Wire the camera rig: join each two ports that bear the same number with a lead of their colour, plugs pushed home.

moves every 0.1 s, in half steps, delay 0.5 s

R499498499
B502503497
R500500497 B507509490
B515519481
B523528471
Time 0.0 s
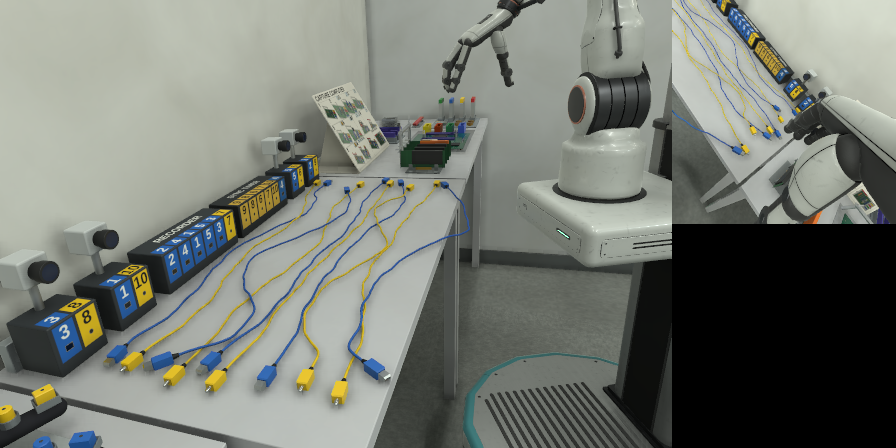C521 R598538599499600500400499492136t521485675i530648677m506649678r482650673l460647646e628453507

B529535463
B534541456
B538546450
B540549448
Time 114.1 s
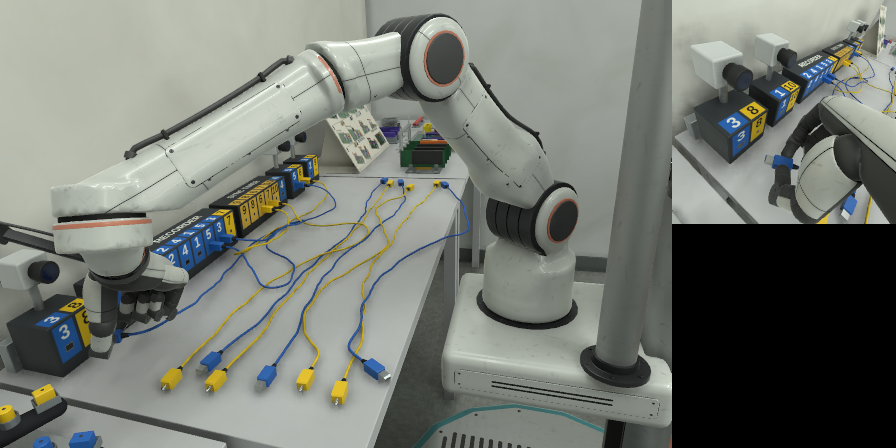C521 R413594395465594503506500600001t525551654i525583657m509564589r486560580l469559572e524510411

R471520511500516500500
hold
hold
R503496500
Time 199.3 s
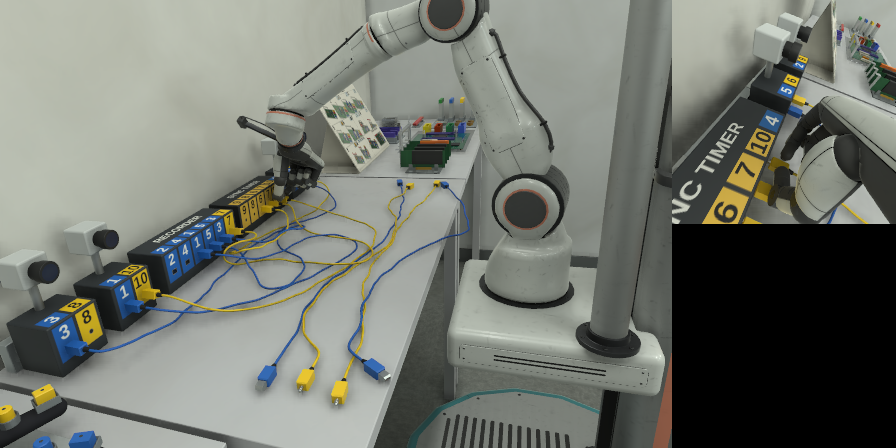C521 R459598557470595508536504593004t525548654i526583656m509564589r486561579l469559572e552493474

Rt499500500m500500502r500500503l500500502
Rt499503500i500497500m500500502r500499504l501499504
Rt500505500i501495500
hold
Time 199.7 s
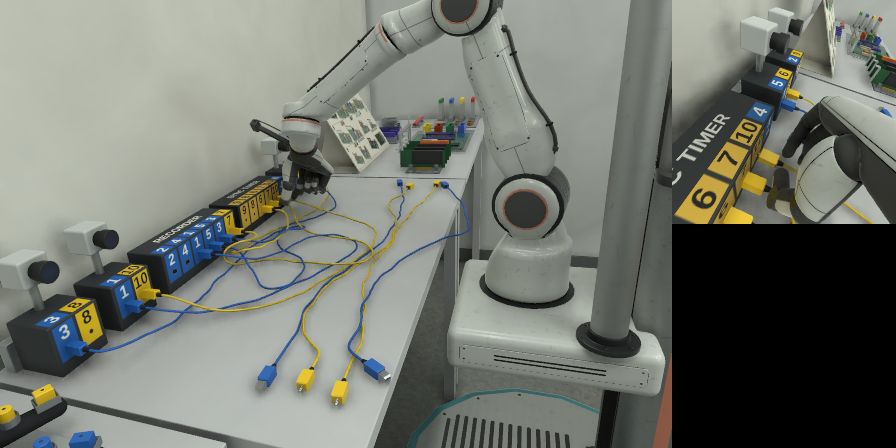C521 R462600556464593509535504594007t525546654i525588657m509561601r486558589l469556580e556491472

Rt500503500i500495500
Rt500502500i500495500
Rt500503500i500495500
Rt500503500i501495500
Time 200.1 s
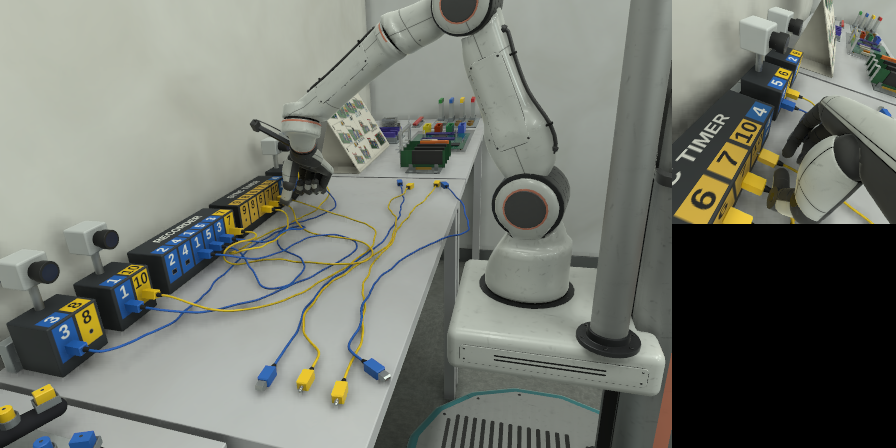C521 R462600556464593509535504594007t524546654i525588657m509561605r486558592l469556583e556491472

Rt500504500i501495500
Rt500504500i501495500
Rt500504500i501495499
Rt500499500i500498499
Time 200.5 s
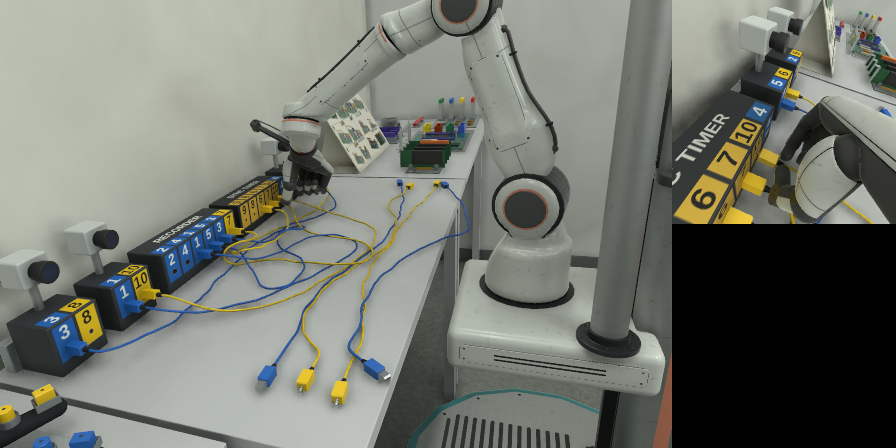C521 R462600556464593509535504594000t524551655i526581657m509561606r486558594l470555585e556492472

Rt501508496i501491495m500500498r500500498l500501498
Rt502516491i503483490m500499495r500500496l501500496
Rt503523487i505478485r500500496l501501496
Rm500500495r500500496l501501496
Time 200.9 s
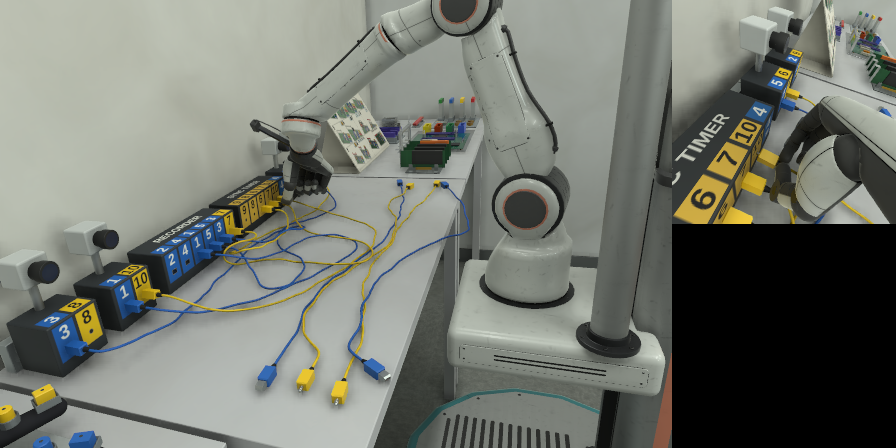C521 R462600556464593509535504594000t525555655i527576657m509561606r486558594l470555585e556492472

R494494500m500500495r500500496l501501496
R486490501r499500496
R480490501m500500496r499501496l500501497
R477494501m500500496r500501496l500501497
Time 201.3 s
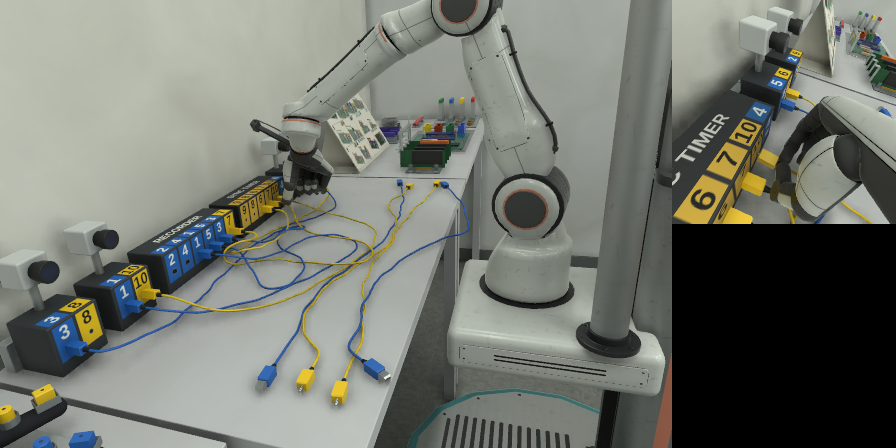C521 R462600556464593509535504594000t524555655i526575657m509561603r486558592l470556582e556492472

R480496498
Rm500501496r500501496l500501497
hold
hold
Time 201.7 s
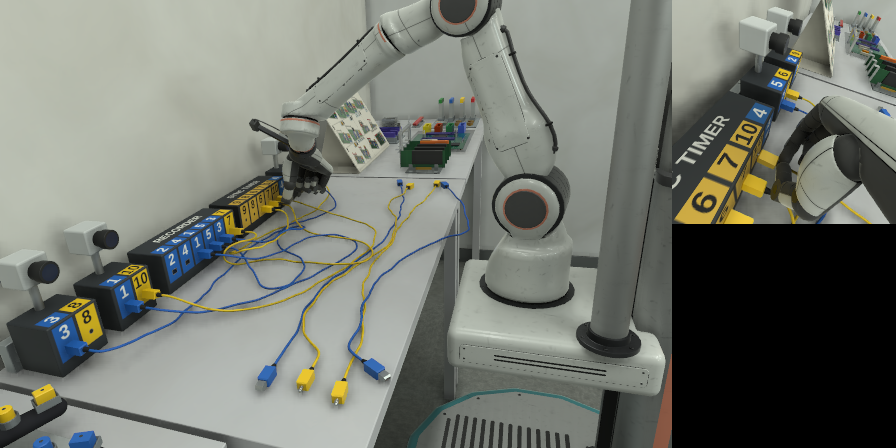C521 R462600556465593509536504593000t524556655i526575658m509561597r486557587l471557578e555492472

R493498499500498500500t503511494i503487493
R500498500500500500500t500499500i500499500m500499502r500500502l500499501
R503498500i500501500
Rt499498500i499502500r500500501
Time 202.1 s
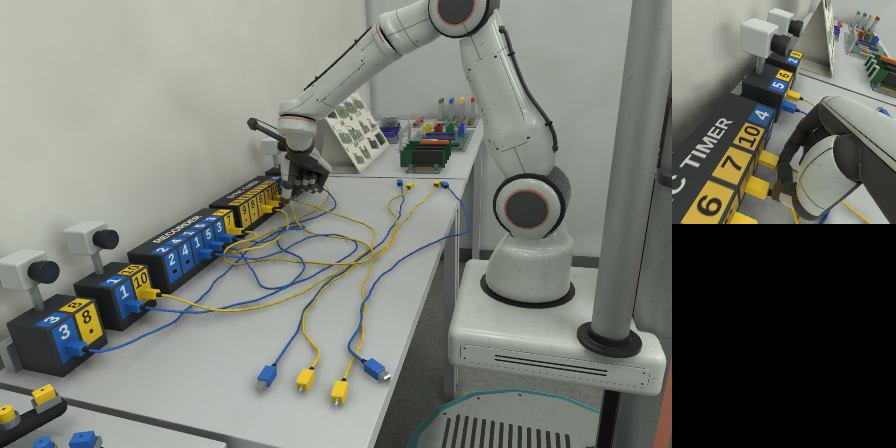C521 R461599556465593510536504593000t523556655i526576658m510561593r486558582l470558574e555492473

Rt499497500i499503500
Rt500497500i499504500
Rt501492500i499510499m500500503r500499503l501499503
Rt501492500i499510499m500500507r500497505l502497504
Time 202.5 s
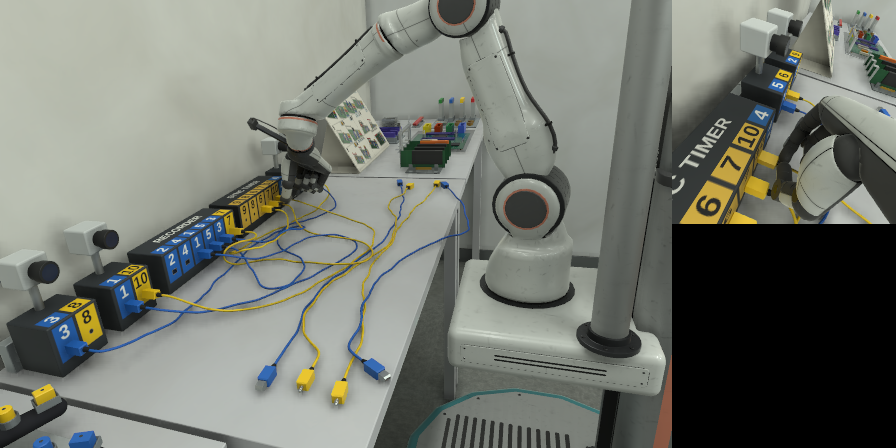C521 R461599556465593510537504593000t524556655i527576659m510562591r486559581l469558573e555492472

Ri499506499m499500509r500499508l501499507
Ri500501499m499501508l500499505
Rt501500500m500500503r499501505l500500503
Rm500501503l500500503
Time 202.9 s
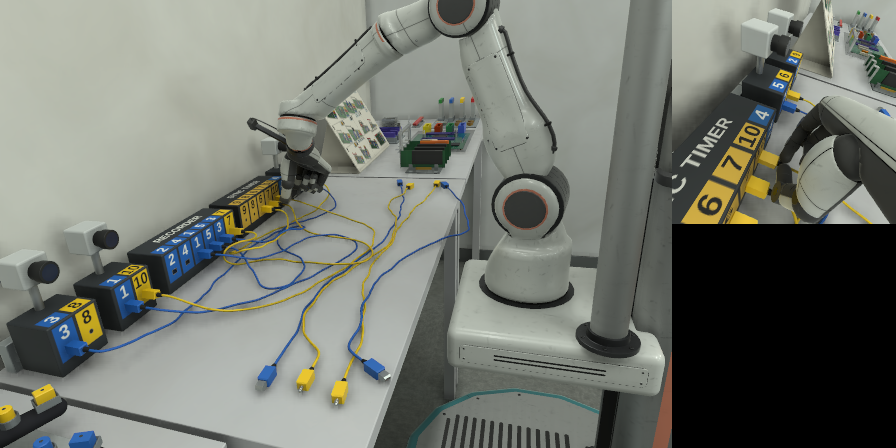C521 R461599556465593509536504593000t522553655i526579658m510561593r486559582l469558574e555492472

Rr500500503
Rl501500502
Rm500500501r500500501
R503494500m500500501
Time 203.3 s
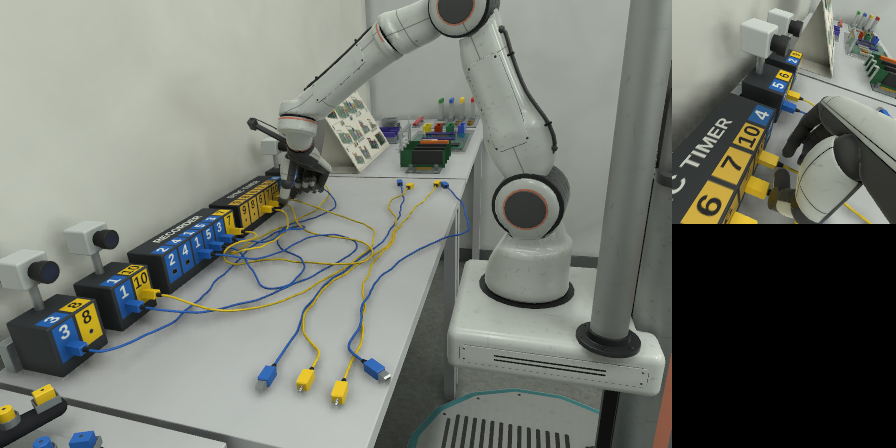C521 R461599556465593509536504593008t523545655i525589657m509561602r486557590l470556581e555492472

R512480495l500500501
R525462493500502500500
R545450495500512500500
R559450500500524500500
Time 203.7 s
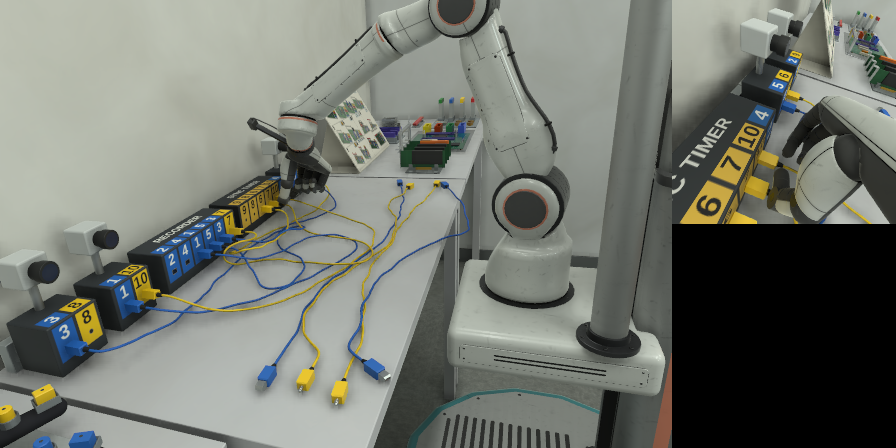C521 R461599556465593509536504593008t524546655i525588657m509562604r486557594l470555584e555492472

R563466505501532499500
R559484512501536499500
R553498516500538497500
R551502518500538497500
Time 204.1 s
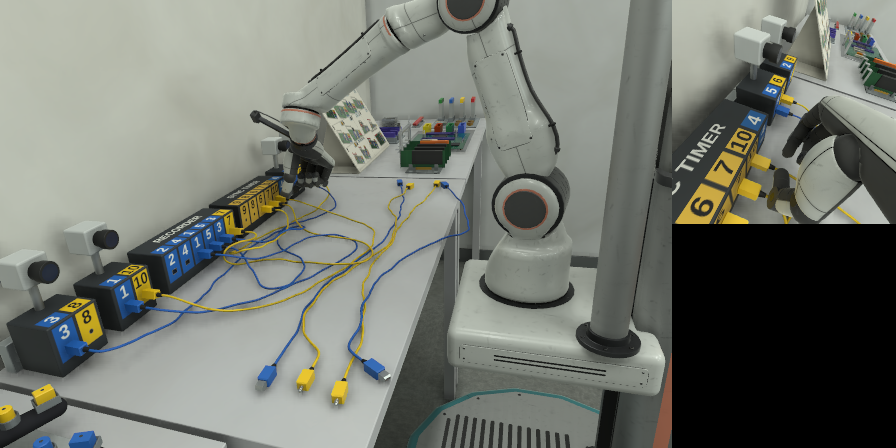C521 R465594556465593510538504593008t524546655i525588657m509561605r486557594l470555585e558491471

R549502517500538497500
R550502516500538497500
R550502516501538499500
R549502517501538499500
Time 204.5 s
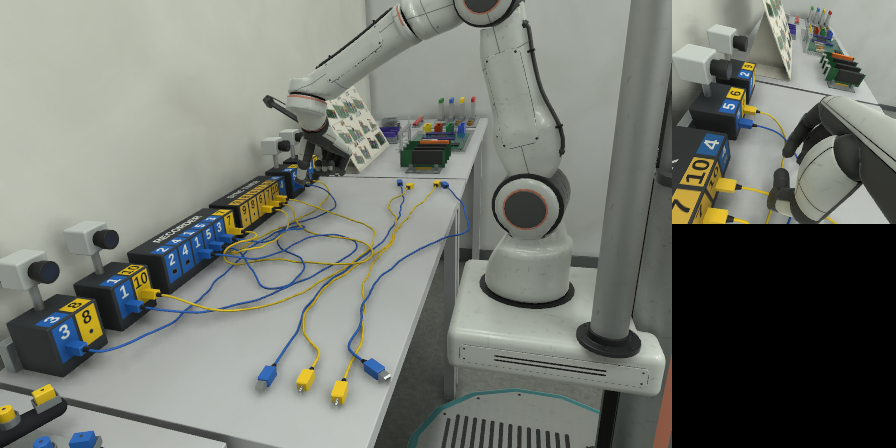C521 R478588558468593519559504581008t524546655i525588657m509562605r486557594l470555585e564489468

R551504518500538497500
R548502519500538497500
R548502519503538497500
R549502517503536497500
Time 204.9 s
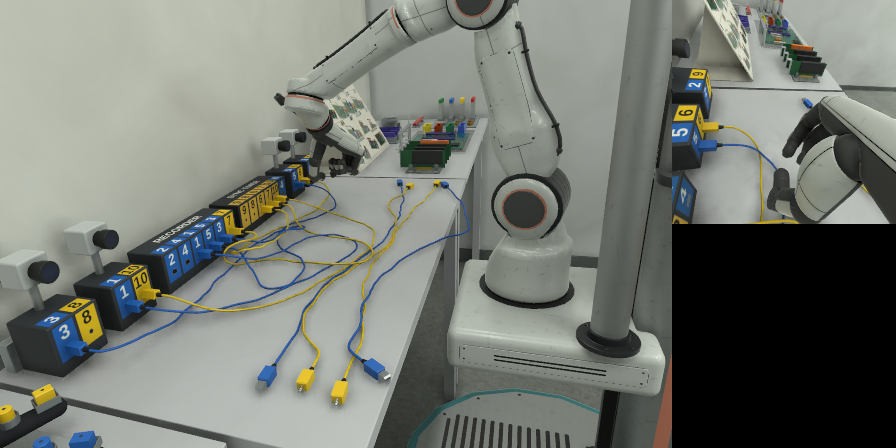C521 R489588562475593527579503562008t524546655i525588657m509562605r486557594l470555585e562489469

R551502518500538497500
R549502520500538497500
R549502520501538499500
R549502517501536499500
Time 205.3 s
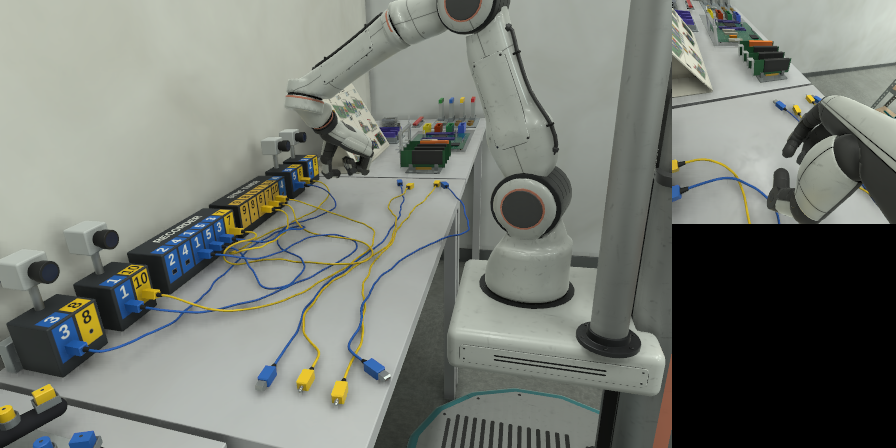C521 R500588566484593533593503537008t524546655i525588657m509562605r486557594l470555585e559491473

R551504518501538499500
R553508518501538499500
R558512522501536499500
R562516524501536499500
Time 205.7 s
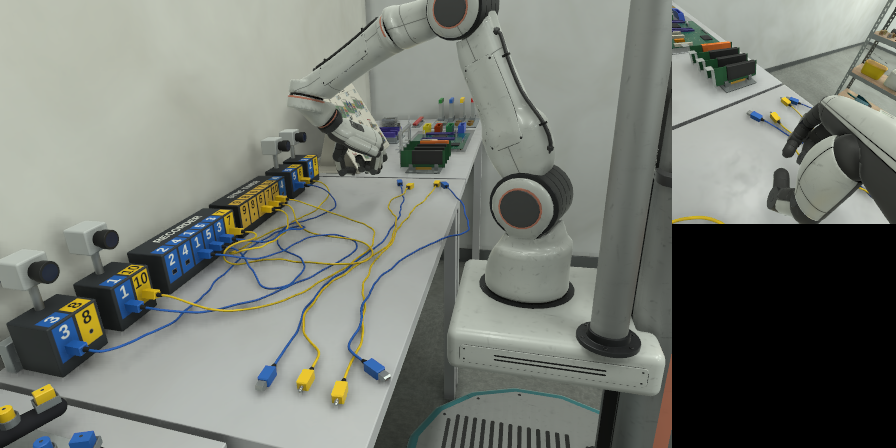C521 R511589570495593536600501510008t524546655i525588657m509562605r486557594l470555585e556493478

R568524523500536497500
R571530523501534499500
R563532519500528500500
R549526514500518500500
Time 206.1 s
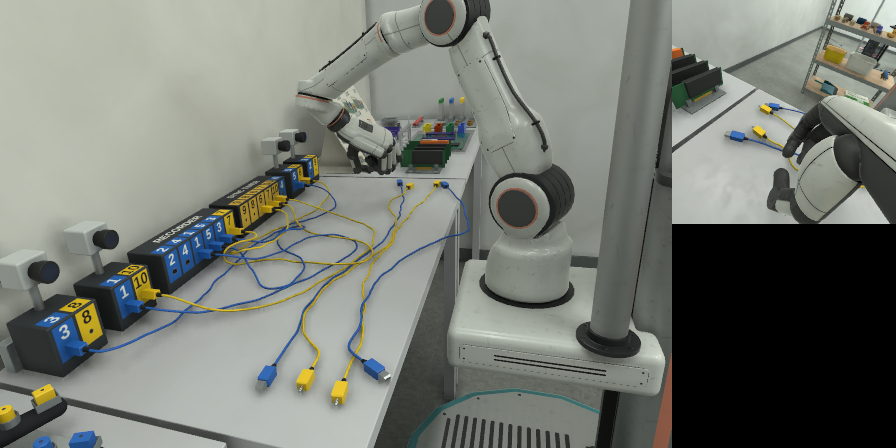C521 R522590574506593537598501482008t524546655i525588657m509562605r486557594l470555585e553496484

R527514506501510499500
hold
hold
hold
